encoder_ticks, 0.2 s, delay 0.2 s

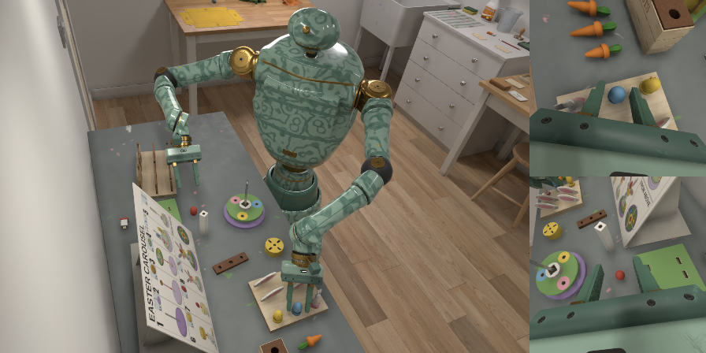R joints 49 67 -48 119 -128 50 -6, 531 -235 128, 58 49 -65, 64 -77 0, 48. L joints 88 20 -99 53 -149 62 56, 749 230 45, 62 21 -76, 32 -95 0, 40. Torso joints 280. Base. Camera 1319 253 1023, -71 -21 -68, -36 93 10
2602,2810,1496,3405,595,2620,1981,48,3045,2270,922,2651,352,2756,2685,40,280,0,0,2048

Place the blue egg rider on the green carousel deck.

2602,2810,1497,3405,595,2620,1981,48,3051,2273,922,2657,354,2763,2681,15,280,0,0,2048
